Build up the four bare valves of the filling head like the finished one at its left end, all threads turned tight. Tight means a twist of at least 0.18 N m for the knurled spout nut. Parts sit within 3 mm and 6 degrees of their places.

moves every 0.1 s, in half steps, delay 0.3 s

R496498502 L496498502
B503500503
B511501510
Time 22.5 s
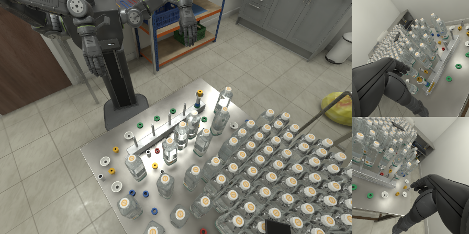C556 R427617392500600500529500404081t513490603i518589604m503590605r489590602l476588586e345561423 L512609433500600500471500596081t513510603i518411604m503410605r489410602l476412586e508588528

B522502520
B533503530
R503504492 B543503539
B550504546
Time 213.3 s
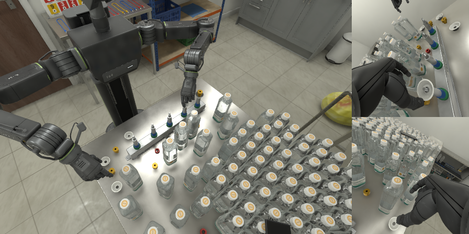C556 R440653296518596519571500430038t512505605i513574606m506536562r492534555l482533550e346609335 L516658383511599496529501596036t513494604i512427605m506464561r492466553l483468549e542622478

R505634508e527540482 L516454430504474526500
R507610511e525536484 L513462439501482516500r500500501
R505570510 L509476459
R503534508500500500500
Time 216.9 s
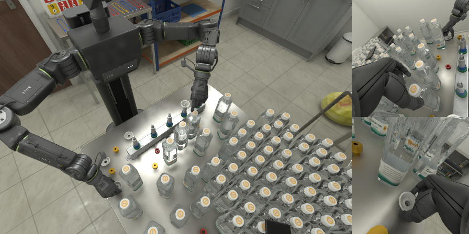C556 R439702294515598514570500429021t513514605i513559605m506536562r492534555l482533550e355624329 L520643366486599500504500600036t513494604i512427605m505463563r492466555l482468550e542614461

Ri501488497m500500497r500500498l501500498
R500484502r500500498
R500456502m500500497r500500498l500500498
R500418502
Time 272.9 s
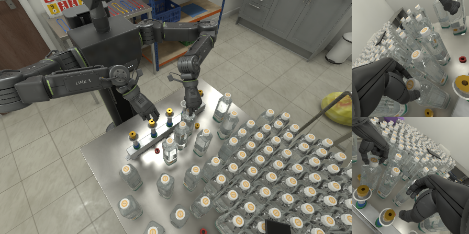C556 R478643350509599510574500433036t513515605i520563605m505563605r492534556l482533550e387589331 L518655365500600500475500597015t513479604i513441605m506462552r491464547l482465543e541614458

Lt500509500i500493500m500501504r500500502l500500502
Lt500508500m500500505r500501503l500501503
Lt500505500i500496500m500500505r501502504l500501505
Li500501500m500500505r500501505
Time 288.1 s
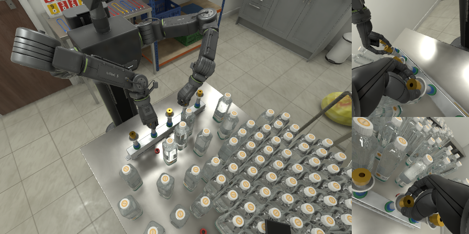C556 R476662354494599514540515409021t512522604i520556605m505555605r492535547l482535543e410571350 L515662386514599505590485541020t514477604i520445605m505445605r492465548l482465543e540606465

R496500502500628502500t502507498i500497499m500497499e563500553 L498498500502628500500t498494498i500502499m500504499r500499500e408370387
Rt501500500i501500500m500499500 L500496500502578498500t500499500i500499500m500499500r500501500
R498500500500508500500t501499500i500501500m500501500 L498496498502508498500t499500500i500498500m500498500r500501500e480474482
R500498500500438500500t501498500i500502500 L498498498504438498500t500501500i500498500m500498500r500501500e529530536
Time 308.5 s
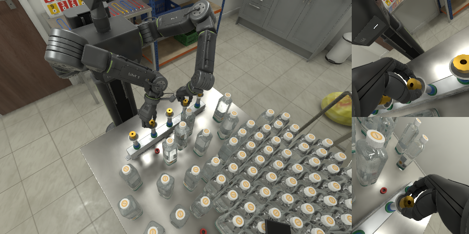C556 R476663354509599511440515422022t511521605i520556605m505556606r492536547l482535543e425574356 L515663386509599491579487440022t516479605i521444605m506445605r492465547l482465543e529589441

R500498504500356500500t501495500i500507500m500507500r500500501l500500501e423524420 L498498502502356498500t499506500i499494500m500493500r500500501l500500501e557572602
R500498504500352500500i500505500r500501504l500498502 L498498500502352500500t499504500i499494500r500501503l500501503e545564605
R500498502500352500500t501497500r500499505l501498505 L498498498500350500500t498503500i499496500
R500498502500352498500i500501500m500502500r500499503l500499503 L500498498500352500500r500501506l500502504e513518585
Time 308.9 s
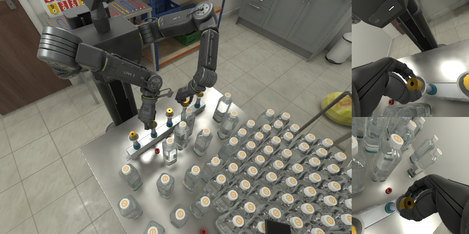C556 R477663354503599514482514403027t512518605i520558605m505558605r492535547l482535543e421572356 L515664386514599497597486482027t515481605i521441606m506441605r492465547l482465543e533592447

R498498504500352498500i500501500r500500502 L500496498498352500500l500500503e504506574
R498498504500352498500r500500502l500500501 L498496498498352502500e501504558
R498498502500352498500r500499503l501499503 L498496498498352502500r500500502l500500501e500502542
R498498500500352498500r500499503 L498498500498352502500l500500501
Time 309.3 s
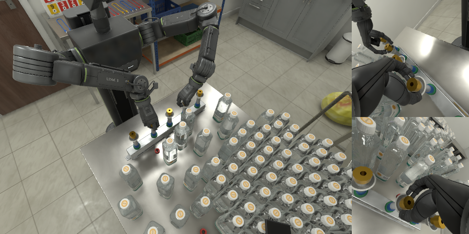C556 R477663354490599512560515421036t512514605i520563605m505563605r492534552l482534547e408577343 L516664386512599509578485560036t513484605i520436606m506436605r492466552l482467547e539599464

R500498500502352496500t500505500i500497500m500496500 L498498500498350500500t500496500i500504500m499504500r500500501l501501502e495486492
R500498500502352496500t500506500i500495500m500495500l500500501 L500498498498350498500t500495500i500506500m499505500r500500501
R500498500504362498500t500506500m500495500 L502496498498360498500t500495500i500506500m500505500
R498498500504402498500t500506500i500496500m500495500 L502498498496400498500t500495500i500506500m500505500
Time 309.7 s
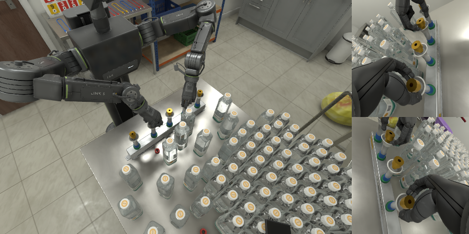C556 R476663355484599500598516492036t513515605i520563605m505564605r492534555l482533549e396584335 L515664386501599515509485598036t513485605i520436606m506436605r492466555l482466548e539599472

Rt500505500i500496500m500495500 Lt500496500i500506500m500505500
R498498504502480498500t500505500i500501500m500495500 Lt499500500i500506500m500505500
Rt500503499i500499500m500499499 Li500506500m500506500
Rt500508497i499497499m500497498r500500499l500500499 Lt501496499i500503499m500502499
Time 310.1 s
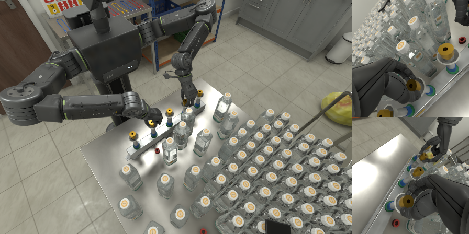C556 R477663354488599492581515557024t513522605i520559605m505557605r492534555l482533550e394599328 L515663386492599511443486581025t513480605i520444606m505443605r492466556l482467550e538596467

R498500502t500510497i499496499r500500497l501500498 Lt501489498i499504498m500504498r500500499l500500499
R498500502498530500500t500507498i499498499m500498499e499476508 L496498502502528500500t502484496i499506497m500505497r500500497l500500498
R498500502498574500500t500507498m500497499l501500498 L496498502502574500500t502484496m500506497e505514532
R500500502498616500500t500509498i500497500r500500498l500500498 L496498502502616500500i499507498m500507497l501500498
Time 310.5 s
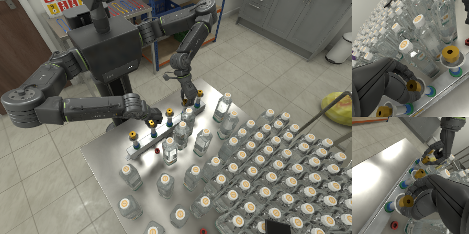C556 R477663354489599492578514561022t513522605i520558605m505556605r492534555l482533550e394601327 L515663386491599510439487578023t512481605i520447606m505445606r492466556l482467550e537596465

R498500502500638500500t501510498m500496499r500500498l500500498e514404545 L496498502500640500500r500500498l501500498
R498498500502648500500t502511498i500496500r500500498l500500498e530424542 L496498502498648500500i499508498r500500498
R498500500502650498500t503512497i499496499m500495498r500500498l500500498 L498498502496650502500r500500498l500500498
R498500498500652498500t504513497i499495499m500493498r500500498 L498498502498650502500
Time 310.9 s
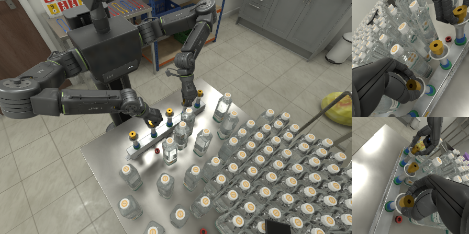C556 R477664354485599495596515524021t512523604i520557605m505556605r492534552l483533547e393594330 L515663386497599515475484596021t513478604i520446605m506444605r492466553l483467547e538597469

R498500498498652498500r499500498l500501498e576462546 L498498502498650502500t499486496r500500498l500500498
R498500498498652500500r499501498 L496498502498650502500
R498500498498652500500e594468562 L498498502498652504500e501522422
R498500500498652500500 L496500502500652504500i498509497r500499498l500499499e490490408
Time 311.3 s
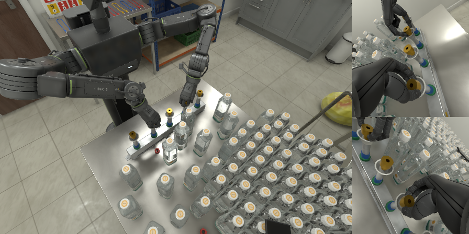C556 R476663354487599509582515445020t512524604i520557605m505556605r492533549l482533545e398583336 L515663386509599513554484583021t514478604i521446606m506444605r492466551l482467545e540604471

R496500500498652502500 L498500502500652502500e475452398
R496500500498650502500e586490563 L496500502500652500500e452410388
R496500500500650502500m500495498r500501499e578490568 L498498500502652500500t498487497m499507498e420370378
R496500502500620502500t502507498i500498499m500498499r500501500 L500496500502620500500t499494499i499504499m500503499e415378397
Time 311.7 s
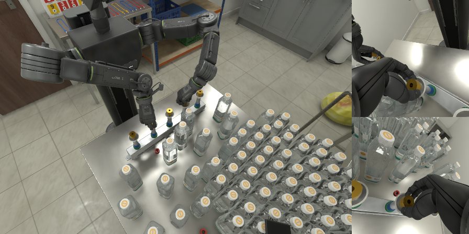C556 R476663354499599515514515402020t512523605i520556605m505555605r491534548l482534544e412577345 L515664386514599502598486515020t514478604i521446606m506444605r492466549l482466544e540608460

R496500502500572500500t501500500i500501500m500501500r500499500 Lt500499500i500499500m500499500
R498500500498502502500t501499500i500501500r500499500 L500498498502500500500t500500499i500498500m500498500e483478485
R500500502494438504500t501499500i500502500m500501500 L498498498504438504500t499501500i500499500m500498500e527530534
R500500502490394505500t501499500i500503500m500502500 L498500500505392508500t499502500i500499500m500498500e554564572
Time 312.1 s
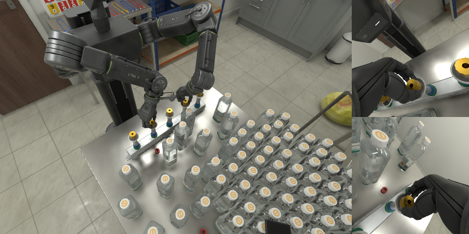C556 R476663354509599511442514420021t511522605i520556605m505556605r492535548l482534544e424575355 L515664387510599491580486442021t514479605i521446605m506445605r492465548l482466544e531591443

R500498504490370505500t501498500i500504500m500504500e456486478 L500498500505370510500t500504500i500498500m500497500e560576593
R499498506488362503500t500494499i500506500m500506500r500500503l500499502e437506445 L500498502501362512500t499506500i499492499m500494500r500501502l500500502e555578608
R496498504488360499500i500504500m500505500l500499504e424522426 L500498500499362512500t499504500r500501505l500501503e544574615
R496498504488362495500t501497500r500501505 L500498500495360512500i499496500l500501502
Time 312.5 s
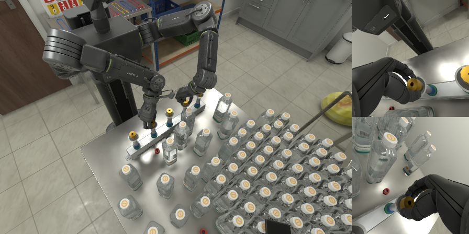C556 R477664354503599510469511405026t512519605i520559605m505558605r492534548l482534544e424574356 L515664386510599496595489470026t514480605i521442606m506442605r492465548l482466544e532591445

R496498502489362493500r500500504 L500498500493360513500l500501504
R496498504493362493500r500500503l500500501e394544427 L498498502493362509500r500500502e500514600
R496500504496362494500l500500501e387566421 L496496502495362506500l500500503e495500579
R496500500500366496500r500500502l500500501e391582425 L494496500496366502500r500500502e492490553
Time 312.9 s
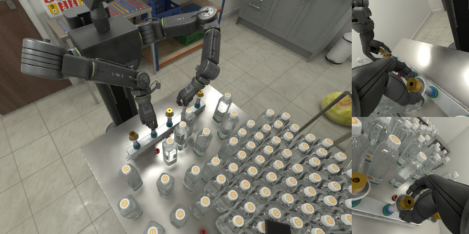C556 R477664354498600505536505407036t512514604i520563605m505563605r492534551l482533547e413575347 L515664386506600502593494536036t513485605i520436605m506437605r492467552l482467546e539602463

R496500496500372498500l501500501 L492496499496372502500e497498530
R498498494502378496500l501500501e438564459 L494496499496376500500e498502502
R502496496502384496500l500500502e454588458 L498496498496380500500
R504496498502386496500l500500501 L502496498496384500500
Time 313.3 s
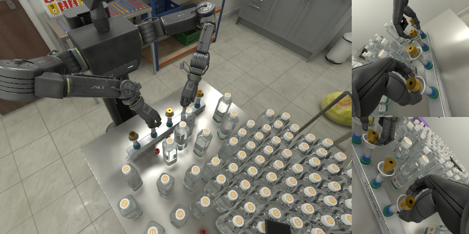C556 R476664355498600500591502459036t513515605i520563605m505563605r492534554l482533548e396583335 L516664387502600502541498591036t513485605i520436605m506436605r492467554l482467549e539603477

R502498498502382496500 L500496496498380498500
R498498498504372498500 L498498496498372498500e487446395
R498498500504364498500 L498498498500364498500e461408365
R498498502504360498500t500503500i500499500m500499500e580564497 L500498500500362498500t499498500i500502500m500502500e429376351
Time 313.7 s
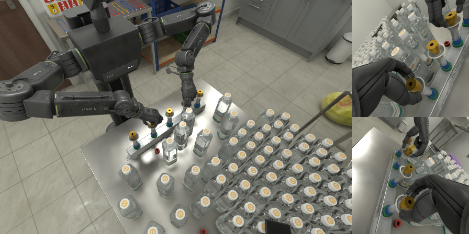C556 R476664354498600498595502532036t513515605i520563605m505563605r492534556l482533550e387596329 L515664387500600501467498595036t513485605i520436605m506436605r492467555l482467550e539603476

R498498504504360498500t500506500i500495500m500495500 L500496502502360496500t499495500i500506500m500505500e397364346
R498498504502362498500e608502523 L502496504502362496500e376374356
R498498502502396498500t500505500i500496500m500495500e588480525 L502494504502392496500t500495500i500506500m500505500e393410393
R500496502500438498500t500505500i500496500m500495500 Lt500496500i500506500m500505500
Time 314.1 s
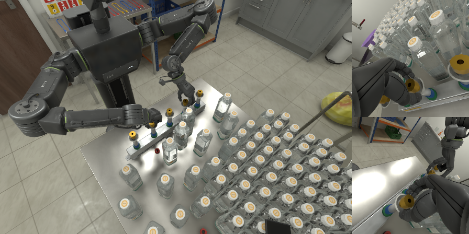C556 R476664354499600499548501588034t513516605i520563605m505563605r492534556l482533550e393611325 L515664386498600501412498548035t513484605i520437605m506437605r492467555l482467550e535591458

R500496502t500505500i500496500m500495500 L500494502500472498500t500496500i500506500m500505500
Rt500505500i500496500m500501500 Lt500496500i500506500m499500500
Rt499503499i499500500m500499499 L498498502t500497499i499503499m499502499
Rt500508497i499498499m500496498r500500499l500500499 Lt501492498i499504498m500505498r499500499l500500499
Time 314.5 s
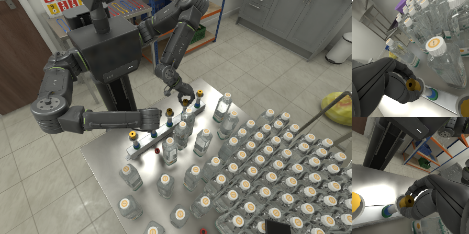C556 R476664354501600501495499600023t513522605i520557605m505558606r492534556l482533550e407610328 L515664386499600500400499495023t512479605i520444606m506442606r492467555l482467550e519575440

Rt500511497i499496499m500494498r500500497l501500498 L498500502502518500500t501488496i499507497m500507497r500500497l501500498
Rt500510497 L498498502500560500500t502486496i499508497m500508497
Rl501500498 L498498502500604500500t501486496i498509498l501500498
Rr500500498l500500498 L498498502500634500500t501485496r500500498l500500498e586558621
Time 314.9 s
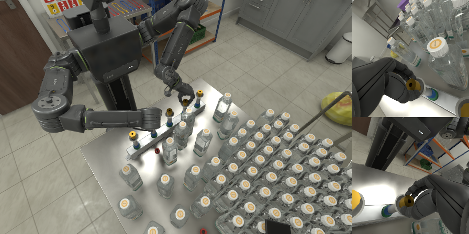C556 R476663354501600500493500600022t513523605i520557605m505557605r492534555l482533550e408610328 L515663386499600500400499493022t512478604i520445606m505443605r492467555l482467549e517574439

Rr500500498 L498498502500636500500t501483495i498509498m500508498r500500498e602598638
Rt500511498r500500498l500500498 L498498502498618498500t502481494i499511497m500509497r500500498l500500498e593614631
Rt500511497i500496499r500500498 L500498502496596498500t502480493i499511496m500510496r500500498e565604609
Rt499513497i499495499r500500498l500501498 L500498502498582498500r500500498l500499498e543590587
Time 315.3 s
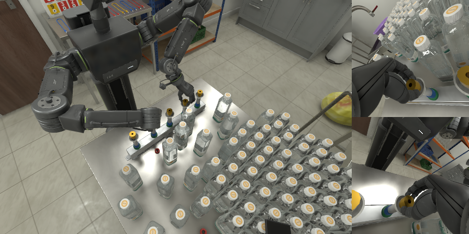C556 R476663354501600500494500600021t513523604i520556605m505557605r492534552l482533547e408610328 L515664386499600502411498546020t513477604i520446606m505444605r492467551l482467546e523576449

Rt499514496i499494498m500494498r500500498 L500498502498576500500e530580574
Rr500501498 L500498502500574500500t501479493m500509497r499499499e521570562
Rl500501499 L500498502500574500500
L500498502500574500500
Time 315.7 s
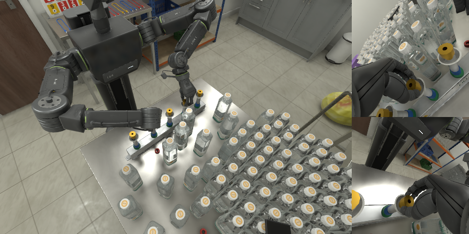C556 R477663354501600500494500600021t514523605i520556605m505556605r492533550l482533545e408610328 L515664386500600501445499583019t513477604i520447605m505445605r492467549l482467545e536593468

L500498500498576500500
Rr500501499l500501499 L500498500498574500500r500499499l500499499
L500498500498574500500
L500498500500574500500
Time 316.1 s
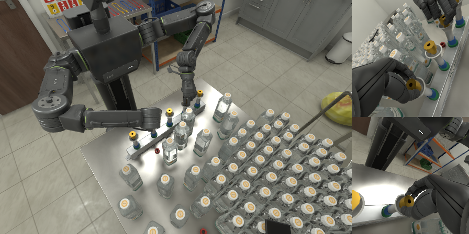C556 R476664354501600500494500600020t513523605i520556605m505556605r492534548l482534544e408610328 L515664386501600501489499599019t513477604i521446605m505445605r491466548l482466544e539602477

L498498500500574502500
L498498500500576502500
L498498500500576502500e507516467
L498498500500576502500
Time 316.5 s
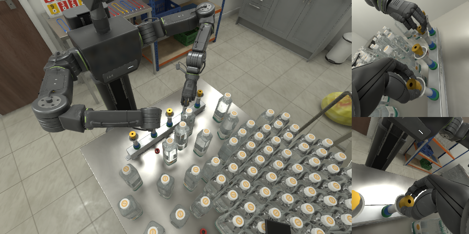C556 R476664354501600500494500600020t513523605i520556605m505556605r492535547l482535543e408610329 L515664386501600501525499597019t514477604i521446605m506445605r492465547l482465543e539605479

L498498500500576500500t497480493i498512496m500508497r500499499
L496498500500576500500
L496498500500576500500t494481493
L496498500500576502500e503508438
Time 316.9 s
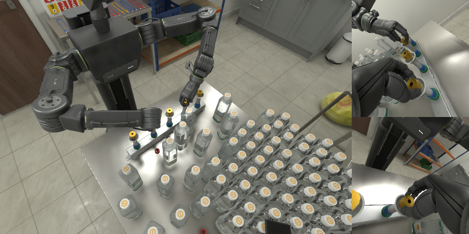C556 R476664354501600500494500600020t513523605i520556605m505556605r492535547l482535543e408610329 L515664386501600500566499575019t517477604i521445605m505445605r492465547l482465543e540608476

L496498500500570502500e499496438
L496498500502556502500
L496498498502542500500t491481493
L498500500500492500500
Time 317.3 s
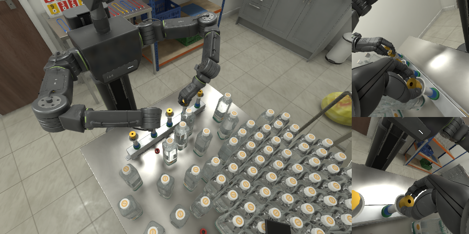C556 R476663354501600500494500600020t513523605i520556605m505556605r492535547l482535543e408610329 L515664386501600499591500542019t517476604i521445606m505445605r492464547l482465543e541611468

hold
L498498502t488481493
hold
hold
